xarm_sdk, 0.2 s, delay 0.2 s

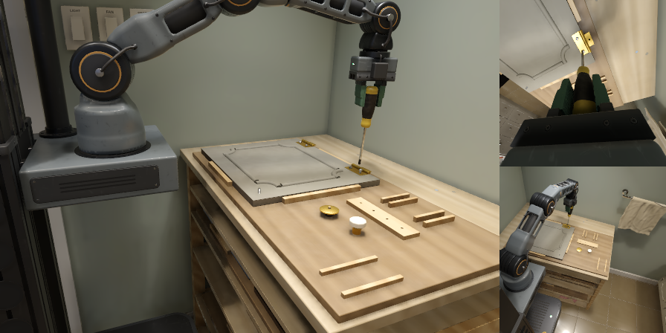R 657 -100 220, -1 0 -100, 96 -29 -1, 32. Base. Camera 50 -822 362, 36 87 -33, 93 -37 1
arm.set_servo_cartesian([657.3, -99.7, 219.5, -179.3, 0.2, 73.2])
arm.set_gripper_position(290)
base.move(0.0, 0.0, 0.0)

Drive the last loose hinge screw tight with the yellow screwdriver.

arm.set_servo_cartesian([656.4, -106.1, 219.3, -179.2, -0.2, 113.1])
arm.set_gripper_position(11)
